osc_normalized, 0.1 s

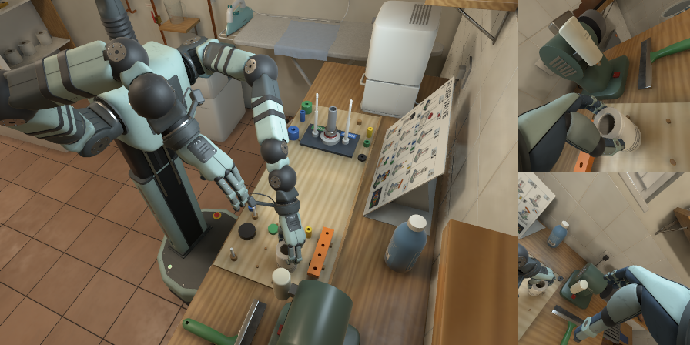R 538 -190 417, 0 0 -100, 100 0 0, 81, tips 13 -10 103, 18 89 104, 3 90 105, -11 90 102. L 603 -95 89, -9 -14 -99, -86 51 1, 50, tips 13 -9 105, 21 -72 105, 5 -73 105, -8 -34 51. Base. Camera 852 -433 883, -45 49 -75, 80 59 -9

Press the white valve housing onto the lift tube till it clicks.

[0.002, -0.001, -0.001, 0.000, 0.000, 0.000, -1.00, 0.000, 0.000, 0.000, 0.000, 0.000, 0.000, 0.000, 0.000, 0.000, 0.000, 0.000, 0.000, -0.008, 0.007, 0.073, 0.000, 0.000, 0.000, 0.12, 0.000, 0.000, 0.000, 0.000, 0.000, 0.000, 0.000, 0.000, 0.000, 0.000, 0.000, 0.000, 0.000, 0.000, 0.000]
